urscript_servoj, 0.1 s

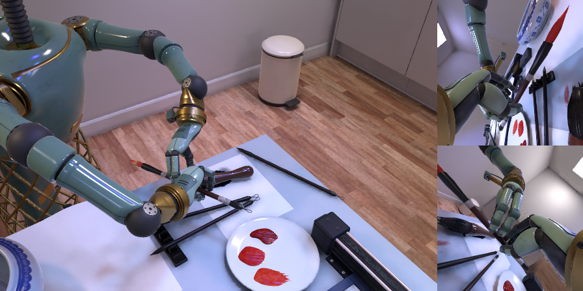R joints 115 33 16 54 45 -70 -118, 509 -185 97, 25 48 -84, 24 81 53, 8, tips 13 27 105, 18 47 106, 3 48 105. L joints 95 -4 82 50 -35 -37 -81, 468 -171 102, 32 -42 -85, 24 90 -36, 30, tips 12 -18 104, 18 -61 106, 4 -60 105. Torso joints 539. Camera 651 -715 693, -16 74 -66, 98 21 1
servoj([2.0012, 0.5834, 0.2732, 0.9450, 0.7797, -1.2263, -2.0611]) # right
rq_move(230) # right
set_thumb([0.013, 0.027, 0.105]) # right
set_index([0.018, 0.047, 0.106]) # right
set_middle([0.003, 0.048, 0.105]) # right
servoj([1.6504, -0.0704, 1.4393, 0.8644, -0.6081, -0.6537, -1.4147]) # left
rq_move(161) # left
set_thumb([0.012, -0.018, 0.104]) # left
set_index([0.018, -0.061, 0.106]) # left
set_middle([0.004, -0.060, 0.105]) # left
set_torso([0.539])

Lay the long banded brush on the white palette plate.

servoj([2.0002, 0.5832, 0.2738, 0.9459, 0.7800, -1.2250, -2.0623]) # right
rq_move(255) # right
set_thumb([0.014, 0.042, 0.099]) # right
set_index([0.017, 0.036, 0.102]) # right
set_middle([0.003, 0.044, 0.104]) # right
servoj([1.6910, -0.0177, 1.4198, 0.9730, -0.6112, -0.6138, -1.3620]) # left
rq_move(160) # left
